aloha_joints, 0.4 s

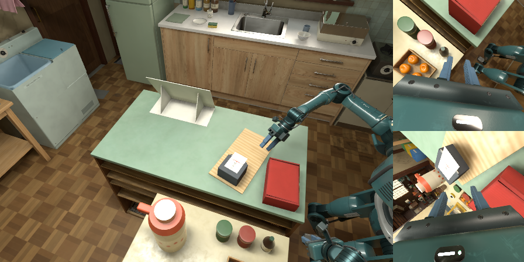R joints 100 43 -100 93 -85 42 -77, 596 -106 1039, 48 52 -71, -60 -40 -69, 56. L joints 82 88 -75 119 -67 68 -36, 396 291 1026, 24 -51 -83, -91 -42 0, 27. Torso joints 388. Base. Camera 721 681 1945, 20 -65 -74, -96 -28 -1
[1.431, 1.528, -1.307, 2.080, -1.173, 1.186, -0.632, 0.25, 1.752, 0.755, -1.750, 1.630, -1.477, 0.731, -1.346, 0.51, 0.388, 0.000, 0.000, 0.000]

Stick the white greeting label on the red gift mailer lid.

[1.431, 1.530, -1.306, 2.081, -1.171, 1.188, -0.634, 0.28, 1.692, 0.694, -1.658, 1.377, -1.337, 0.781, -1.749, 0.45, 0.388, 0.000, 0.000, 0.000]
